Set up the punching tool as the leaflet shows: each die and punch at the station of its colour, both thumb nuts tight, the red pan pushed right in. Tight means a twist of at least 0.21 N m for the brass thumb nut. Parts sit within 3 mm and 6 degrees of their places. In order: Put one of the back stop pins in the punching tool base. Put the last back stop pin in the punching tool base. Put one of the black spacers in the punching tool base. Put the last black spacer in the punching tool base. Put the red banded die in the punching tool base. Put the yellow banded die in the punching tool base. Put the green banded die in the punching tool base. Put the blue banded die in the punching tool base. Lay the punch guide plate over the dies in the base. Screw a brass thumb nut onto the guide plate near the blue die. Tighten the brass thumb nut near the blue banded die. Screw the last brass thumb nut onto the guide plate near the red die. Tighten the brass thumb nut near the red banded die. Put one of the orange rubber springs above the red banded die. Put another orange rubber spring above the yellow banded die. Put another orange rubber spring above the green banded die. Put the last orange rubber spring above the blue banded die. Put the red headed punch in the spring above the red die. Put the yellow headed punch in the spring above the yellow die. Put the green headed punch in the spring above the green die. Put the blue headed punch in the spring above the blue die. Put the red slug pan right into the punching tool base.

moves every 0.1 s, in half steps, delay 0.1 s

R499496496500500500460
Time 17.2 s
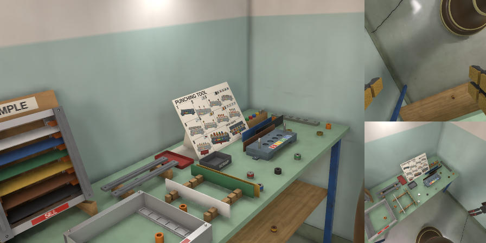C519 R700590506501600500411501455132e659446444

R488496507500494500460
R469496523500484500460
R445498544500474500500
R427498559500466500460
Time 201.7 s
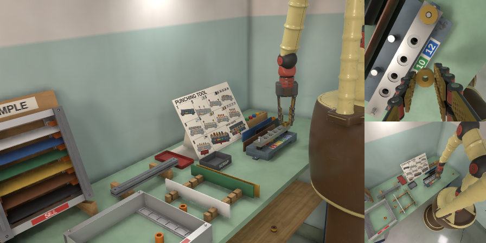C519 R606632614501600500599499488030e622465580

R408498442499458502500
R408496444499458502500
R416496448499462502500
R428498455499466502500
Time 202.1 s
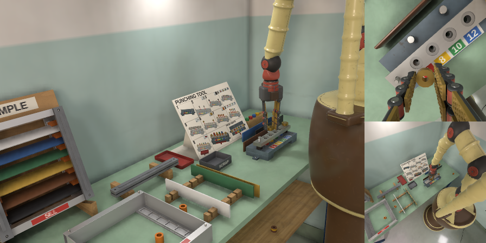C519 R585632602501600501598499519030e608464572

R448502466499474502500
R465504478499484502500
R483508490499492502500
R495512495
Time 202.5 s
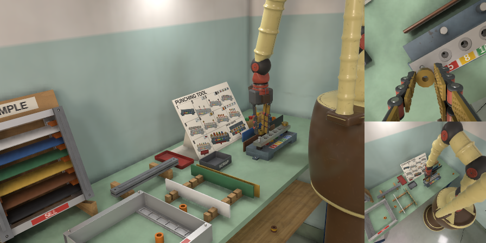C519 R574633596500600500594499535030e600465568

R501510498
R502504499
R502500499
hold
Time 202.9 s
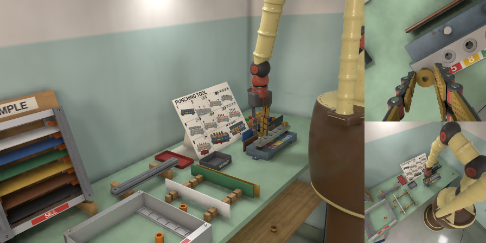C519 R574635595500600500594500535030e599468569

R502498499
R502498499
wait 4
R504496499
R506496500
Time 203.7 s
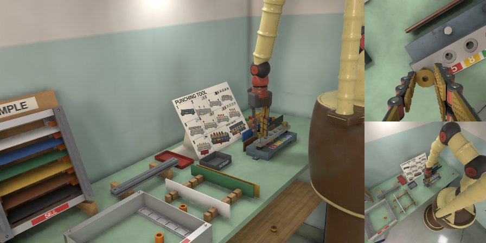C519 R574636595500600500594500535030e599468569

hold
hold
hold
hold
hold
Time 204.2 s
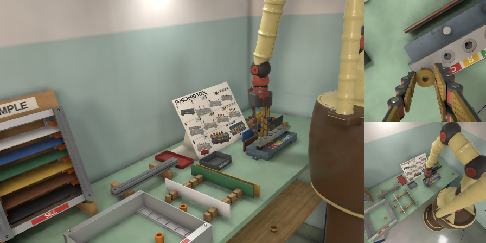C519 R574636596500600500594500535030e599468569

hold
R500500500
R498504501
R498508501
R500508500
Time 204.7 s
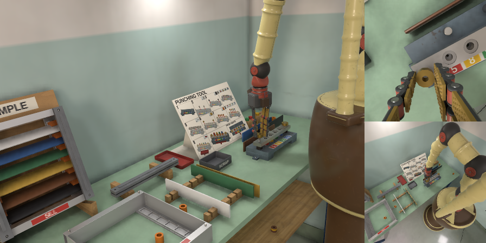C519 R574637596500600500594500535030e598469569

R503508497
R503508497
hold
hold
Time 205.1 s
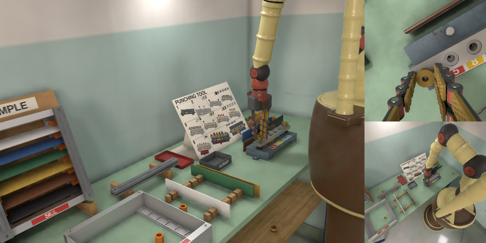C519 R574639596500600500594500535030e597471570

hold
R502500499
R502504499500502500500
R504504499500520500500
R502502499500544500500
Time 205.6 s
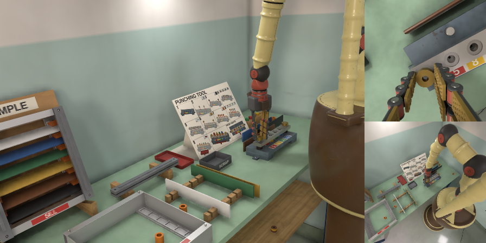C519 R574640596500600500594500535030e597471571

R502502499500574500500
R502502499500596500500
R502502499500608500500
R501502498500610500500
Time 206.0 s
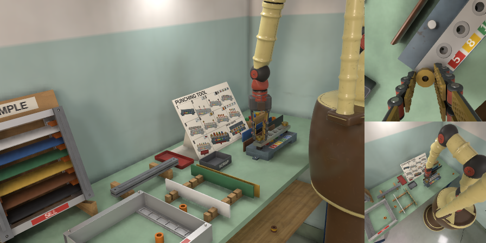C519 R574640596500600500599500486030e597472571

R501502498500610500500
R501502498499610498500
R501502498499608498500
R501502498500608500500
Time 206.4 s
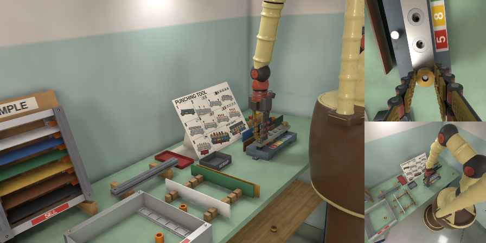C519 R574640596500600500558500418030e596471571

R501502498500610500500
R502502499500610500500
R502502499500610500500
R500502500500610500500
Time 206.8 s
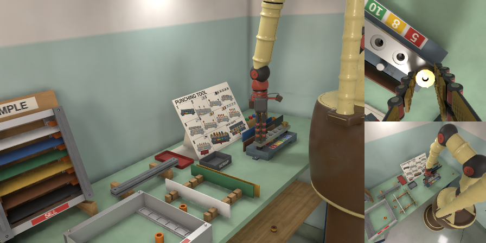C519 R574640596500600500482500402030e596471571

R500502500502610499500
R500502500502610499500
R500502500500608500500
R500502500500608500500
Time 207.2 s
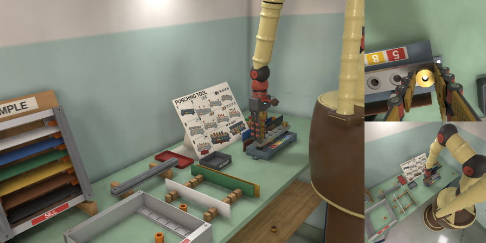C519 R574640595500600500416500445030e596471572

R500502500502610499500
R502502499502610499500
R502502499502610499500
R502502499500610500500
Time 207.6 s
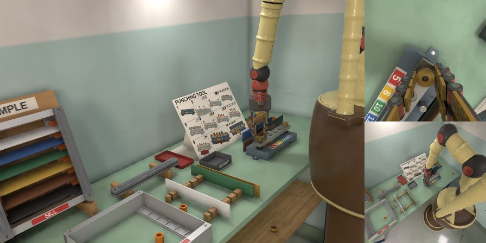C519 R574640595500600500402500522030e596471572

R502502499500610500500
R502502501500610500500
R502502499500608500500
R502502499499608498500
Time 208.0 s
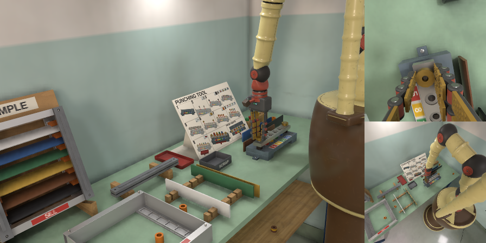C519 R574640596500600500449500586030e596471572

R502502499499610498500
R502502499500606500500
R502502499500586500500
R502502499502562499500
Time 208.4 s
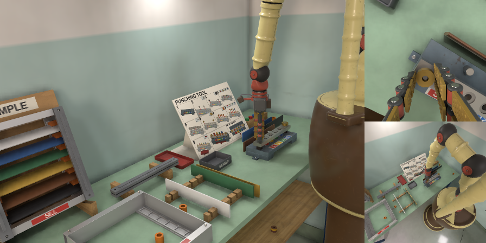C519 R573640596500600500525500597030e595471572

R502500499502534499500
hold
Re507512496
hold
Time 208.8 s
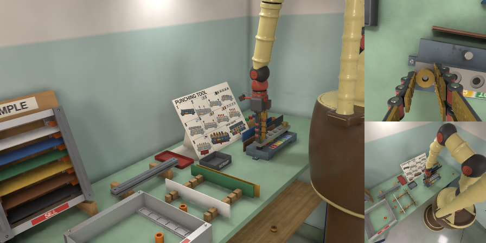C519 R573640596500600500551500586030e595471572

hold
R502502499500500500510
hold
hold
hold
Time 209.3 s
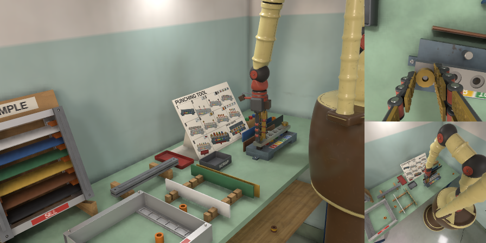C519 R573640596500600500551500586030e596472572

hold
hold
hold
hold
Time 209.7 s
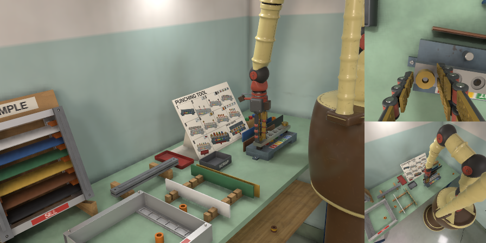C519 R573641596500600500551500586040e595472572

hold
R504496499501480502500
R502496499501454502500
R502496499500424500500
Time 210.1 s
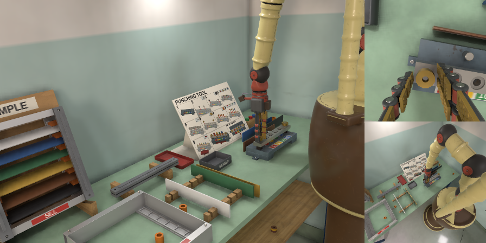C519 R573641596500600500547500589040e596472572

R502496499500402500500
R502496499500392500500
R504498499500390500500
R504498499498388501500
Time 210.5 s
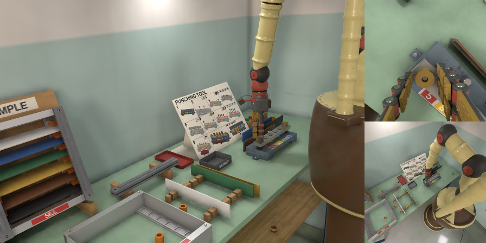C519 R573641596500600500482500598040e596472572

R503496497498388501500
R502496499499390502500
R502496499501390502500
R504496499500390500500
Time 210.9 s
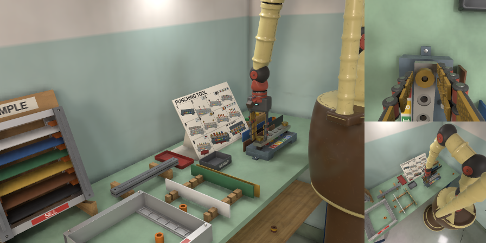C519 R573641596500600500415500553040e596472572

R504496499500388500500
R502496499500388500500
R502496499498390501500
R502496499498390501500
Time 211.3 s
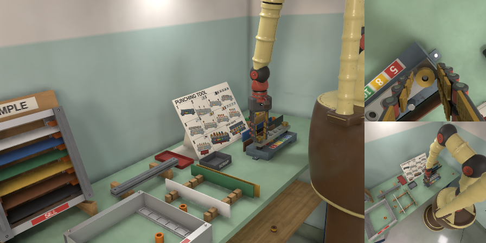C519 R574641596500600500404500473040e596472572

R504498499501390502500
R504498499501388502500
R504496499500388500500
R502496499500390500500
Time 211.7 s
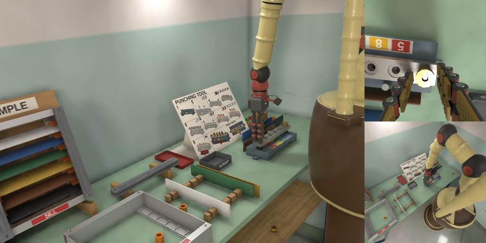C519 R574641596500600500454500411040e596472572

R502496499501390502500
R502496499499390502500
R502496499500390500500
R502498499500388500500
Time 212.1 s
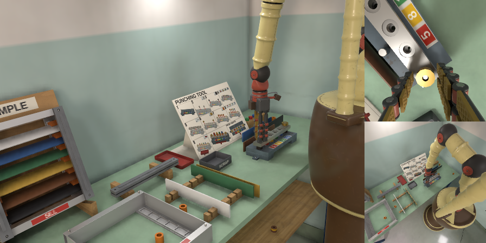C519 R574640596500600500534500406040e596471572

R502498499500388500500
R502496499501390502500
R504496499501390502500
R504496499500390500500
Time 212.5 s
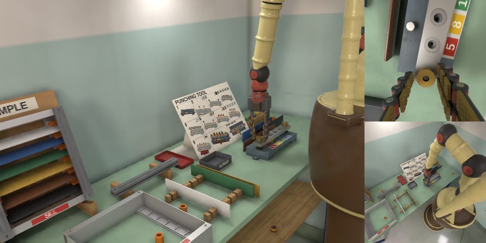C519 R573640596500600500592500462040e596471572

R502496499500392500500
R502496499498414501500
R503496497498440501500
R502498499500468500500
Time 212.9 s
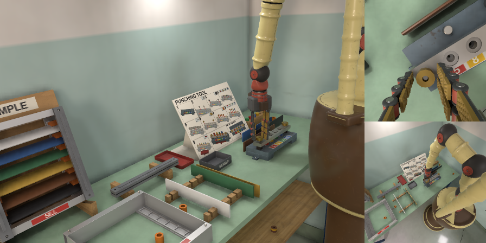C519 R574640596500600500594500535040e596471572

hold
hold
Re506504498
R504496499
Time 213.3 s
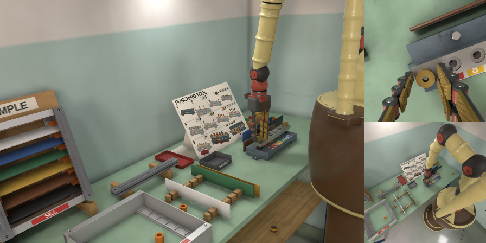C519 R573640596500600500588500548040e596471572

hold
R503496497501500502460
hold
R502496499500500500500
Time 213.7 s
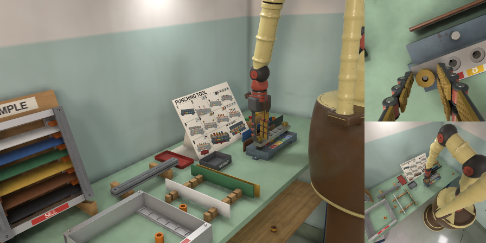C519 R574640596500600500588500548041e596471571

hold
R502498499
hold
hold
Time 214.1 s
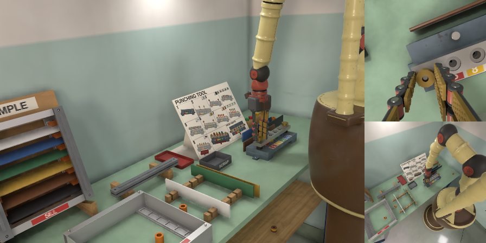C519 R573640596500600500588500548031e596471571

hold
hold
hold
R503498497500522500500
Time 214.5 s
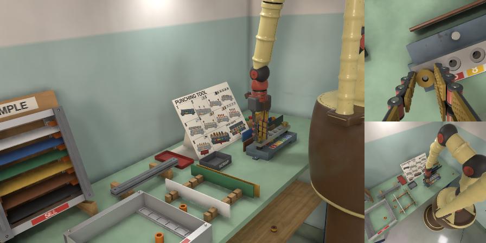C519 R573640596500600500588500548030e596471571

R503498497500546500500
R503498497500576500500
R503498497500598500500
R503498497500610500500
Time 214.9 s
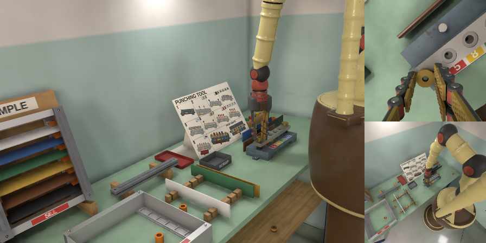C519 R574640596500600500600500509030e596471571

R501498498500612500500
R501498498500612500500
R501498498500612500500
R501498498499612498500
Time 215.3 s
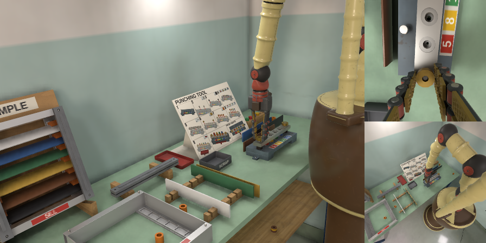C519 R574640596500600500574500433030e596471571

R501498498499612498500
R499498498500612500500
R499498498501612502500
R499498498500612500500
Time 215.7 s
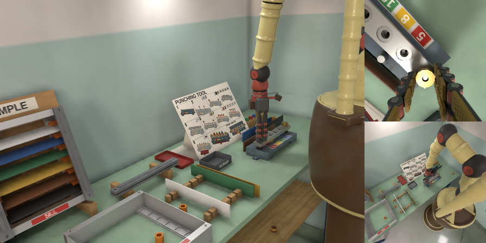C519 R574640596500600500501500400030e596471571

R500498500500612500500
R500498500500612500500
R500498500502612501500
R500498500502612499500
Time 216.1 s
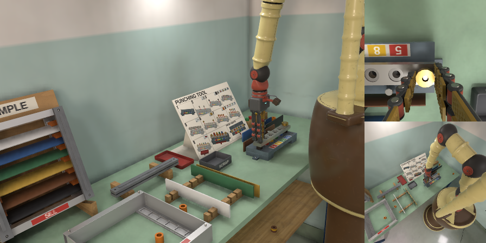C519 R574640595500600500427500432030e596471572

R500498500500612500500
R500498500500610500500
R501498502502610499500
R501498502502610499500
